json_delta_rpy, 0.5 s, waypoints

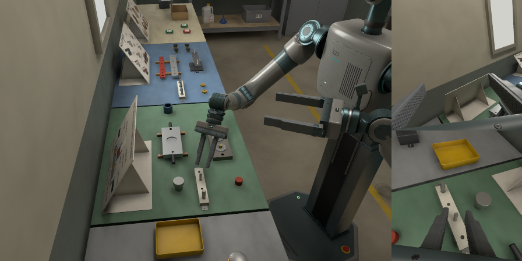R 664 -88 949, 49 46 -74, 69 -73 0, 33. L 585 186 1362, 66 -74 -7, -75 -66 -5, 128. Base. Camera 1071 744 1829, -33 -72 -61, -91 41 0

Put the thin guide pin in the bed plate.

{"right": {"position": {"x": 15.0, "y": 12.6, "z": -52.0}, "rotation": {"roll": -0.2, "pitch": -0.4, "yaw": 0.0}}, "left": {"position": {"x": -0.1, "y": 0.0, "z": 0.1}, "rotation": {"roll": 0.0, "pitch": 0.1, "yaw": 0.0}}}
